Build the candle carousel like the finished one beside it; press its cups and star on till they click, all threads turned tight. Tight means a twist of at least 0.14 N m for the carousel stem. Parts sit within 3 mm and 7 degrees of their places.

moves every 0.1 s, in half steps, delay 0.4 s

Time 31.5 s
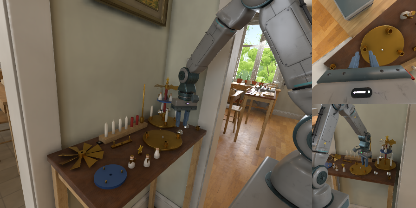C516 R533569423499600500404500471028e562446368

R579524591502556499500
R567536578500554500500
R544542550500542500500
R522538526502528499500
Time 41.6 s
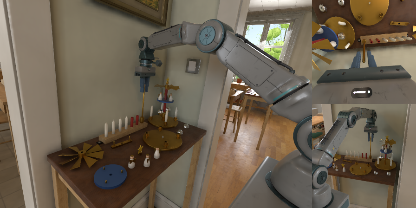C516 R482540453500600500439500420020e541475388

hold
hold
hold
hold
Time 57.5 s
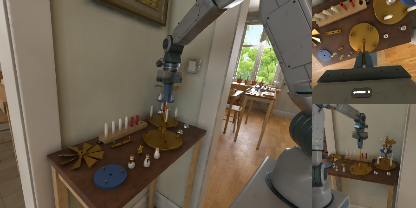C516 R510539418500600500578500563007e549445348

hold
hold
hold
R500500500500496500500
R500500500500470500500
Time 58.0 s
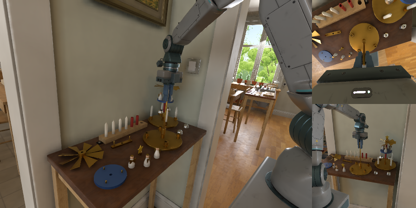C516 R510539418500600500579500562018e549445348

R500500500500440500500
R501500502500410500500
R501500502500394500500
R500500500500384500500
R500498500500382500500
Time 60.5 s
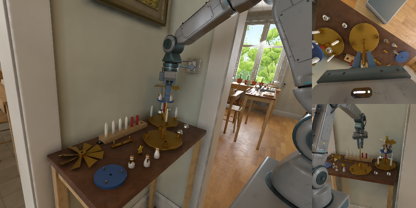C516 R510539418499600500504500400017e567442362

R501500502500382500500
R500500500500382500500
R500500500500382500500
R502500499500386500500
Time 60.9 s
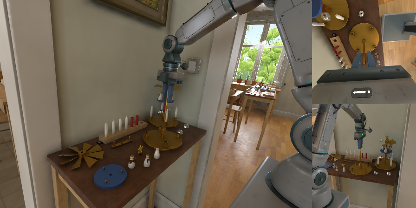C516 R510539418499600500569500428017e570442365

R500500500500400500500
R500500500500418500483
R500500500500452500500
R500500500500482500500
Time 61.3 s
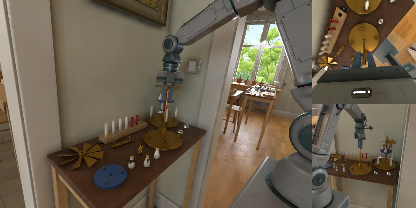C516 R510539418500600500600500502017e573443369

hold
R500500500500504500500
R500500500500530500500
R500500500500560500500
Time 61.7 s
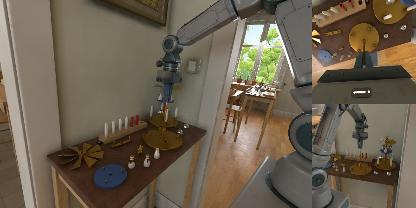C516 R510539418500600500576500565007e575444371

R500500500500590500500
R500500500500608500500
R500500500500616500500
R500500500500616500500
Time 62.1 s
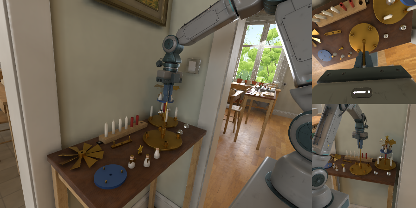C516 R510539418500600500580500560007e575444371

R500500500500616500500
R500500500500618500500
R500500500500618500500
R500500500500618500500
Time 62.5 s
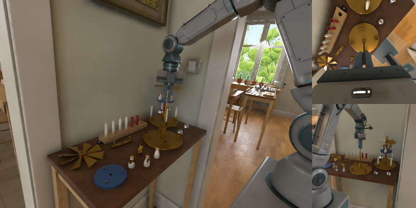C516 R510539418500600500600500493008e572443368

R500500500500618500500
R500500500500618500500
R500500500500618500500
R500500500500618500500
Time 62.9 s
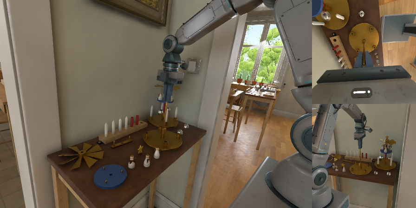C516 R510539418500600500563500422008e569442365

R500500500500618500500
R500500500500618500500
R500500500500618500500
R500500500500616500500
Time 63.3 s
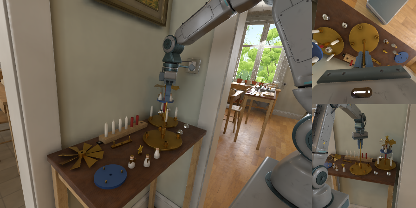C516 R510539418500600500485500401008e566442362

R500500500500616500500
R500500500500618500500
R500500500500618500500
R500500500500618500500
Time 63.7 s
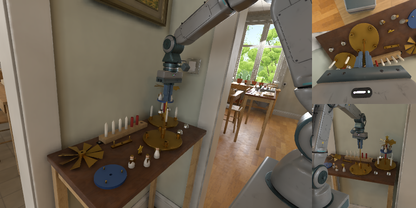C516 R510539418500600500417500444008e563442359

R500500500500618500500
R500500500500618500500
R500500500500618500500
R500500500500618500500
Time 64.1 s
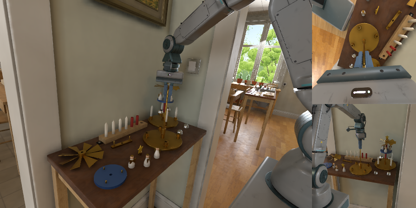C516 R510539418500600500403500523008e560442357

R500500500500618500500e476504480
R500500500500618500500
R500500500500616500500
R500500500500614500500
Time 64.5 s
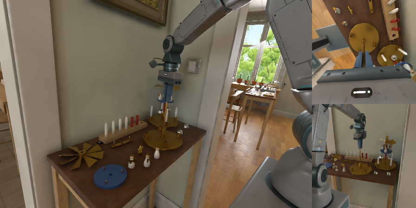C516 R510539418500600500451500587008e557443354

R500500500500602500500
R500500500500582500500
R500500500500548500500
hold
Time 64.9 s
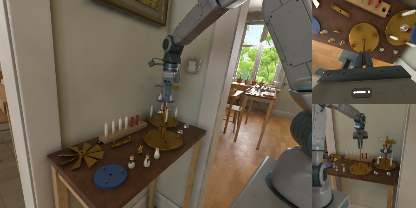C516 R510539418500600500531500595008e552444350

hold
R500500500500500500500
hold
R500500500500500500510
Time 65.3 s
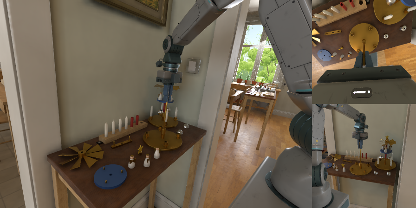C516 R510539418500600500578500563008e549445348

hold
hold
hold
R502500499500496500500
R502500499500470500500
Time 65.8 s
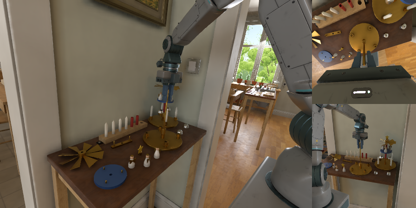C516 R510539418500600500579500562018e549445348

R500500500500440500500
R501500502500410500500
R501500502500394500500
R500500500500384500500
R499500498500382500500
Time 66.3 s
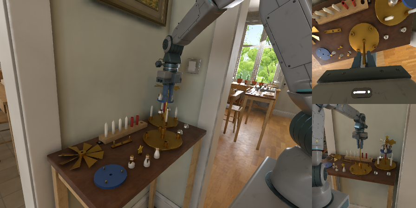C516 R510540418500600500570500572018e549445348

R500500500500382500500
R500500500500384500500
R500498500500384500500
R500498500500382500500
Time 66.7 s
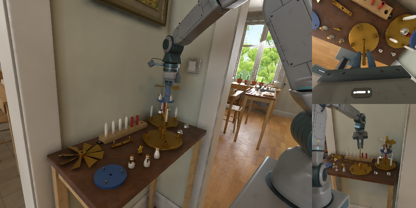C516 R510540418500600500502500600018e553444351

R500500500500382500500
R500502500500382500500
R500500500500382500500
R500500500499382498500
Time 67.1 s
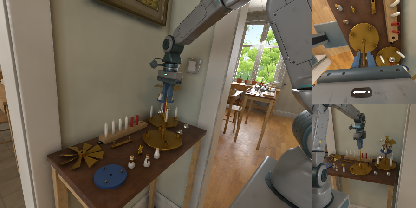C516 R510539418500600500428500570018e557443354

R500500500499384498500
R500500500500382500500
R500500500500382500500
R503500501500382500500
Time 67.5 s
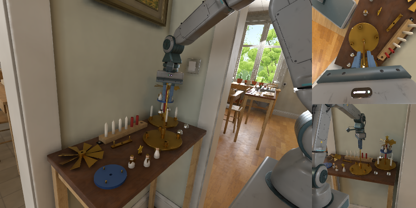C516 R510539418499600501400499494018e561442357

R500500500500384500500
R500500500500384500500
R500498500500382500500
R500500500500382500500
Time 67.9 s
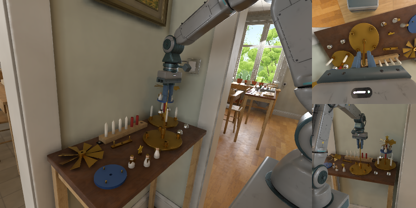C516 R510540418500600500437500422018e564442360

R500500500500382500500
R500500500500382500500
R501500502500382500500
R500500500500384500500
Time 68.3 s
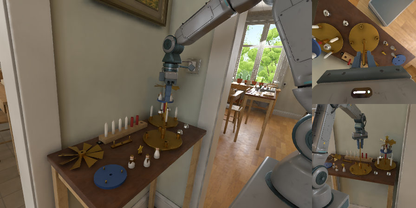C516 R510539418499600500514500401018e567442362

R500500500500384500500
R500500500500382500500
R501500502500382500500
R500500500500386500500
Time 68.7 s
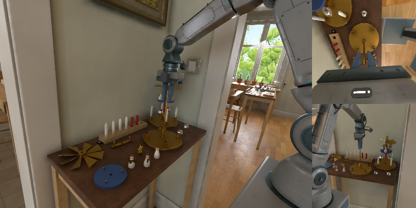C516 R510539418499600500577500436018e570442366

R500500500500398500500
R500500500500418500482
R500500500500452500500
hold
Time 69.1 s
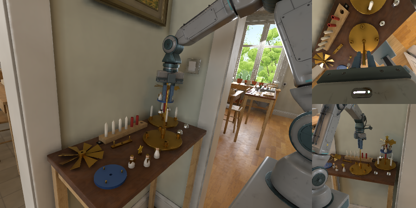C516 R510540419500600500597500523018e573443369

hold
R502500499500504500500
R502500499500530500500
R500500500500560500500
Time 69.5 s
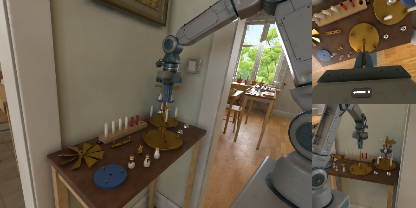C516 R510540418500600500576500565007e575444371

R500500500500590500500
R500500500500608500500
R500500500500616500500
R500500500500616500500
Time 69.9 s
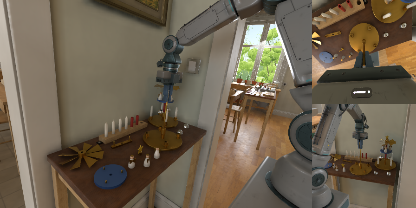C516 R510540418500600500584500555008e575444371

R500500500500618500500
R500500500500618500500
R500500500500618500500
R500500500500618500500
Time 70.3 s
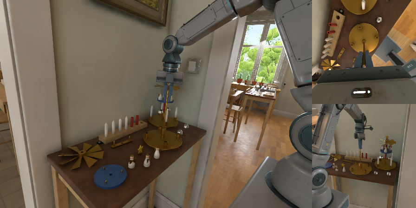C516 R510540418500600500599500483008e572443368

R500500500500618500500
R500500500500616500500
R500500500500616500500
R500500500500618500500
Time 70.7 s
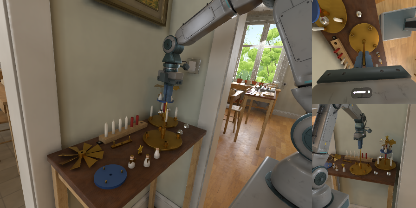C516 R510540418500600500554500416008e569442365

R500500500500618500500
R500500500500618500500
R500500500500618500500
R500500500500618500500
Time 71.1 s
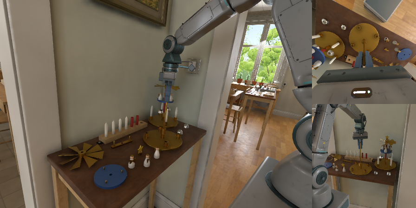C516 R510540418500600500476500403008e566442362

R500500500500618500500
R500500500500618500500
R500500500500618500500
R500500500500618500500
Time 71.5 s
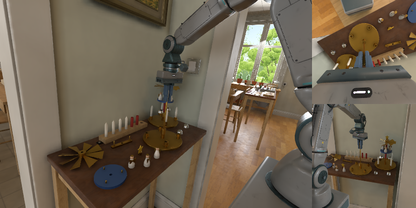C516 R510540418500600500412500453008e563442359

R500500500500618500500
R500500500500618500500
R500500500500616500500
R500500500500616500500
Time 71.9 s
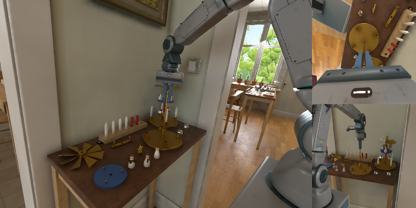C516 R510540418500600500403500523008e560442357

R500500500500618500500e476506480
R500500500500618500500
R500500500500618500500
R502500499500614500500
